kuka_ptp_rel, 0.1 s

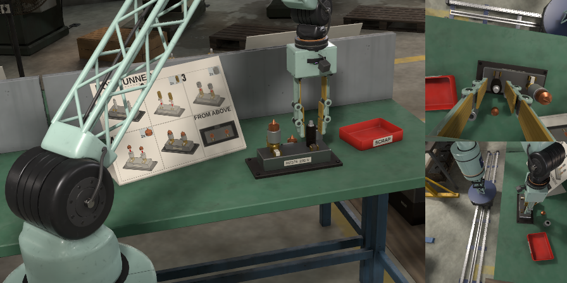R joints 51 46 87 0 47 -50, 584 -675 963, 0 0 -100, 2 100 0, 49. Torso joints 144. Camera -969 -83 1691, 89 -17 -42, -22 -97 -7

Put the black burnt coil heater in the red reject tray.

PTP_REL {A1 0.02, A2 0.09, A3 -0.12, A4 0.05, A5 0.14, A6 0.45}
GRIP(23.4)
